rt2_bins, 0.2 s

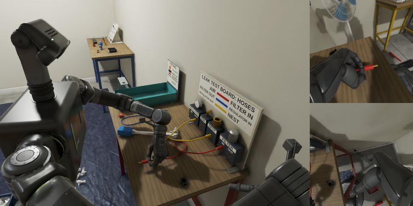R 571 -305 1053, -30 62 -72, 74 -32 -59, 96, tips 15 -12 123, 21 106 124, 4 106 125, -13 107 122, -28 104 102. L 340 24 871, -45 -9 -89, -19 98 0, 0, tips 19 -39 106, 20 -50 107, 6 -44 63, -9 -41 57, -22 -42 51. Base. Camera 258 -570 1549, 15 85 -51, 98 -18 0

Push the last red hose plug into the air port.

0 128 128 128 128 128 128 0 128 128 128 128 128 128 128 128 128 128 128 128 128 128 128 129 128 158 130 128 131 255 128 128 128 128 128 128 128 127 127 127 127 127 128 128 128 128 128 128
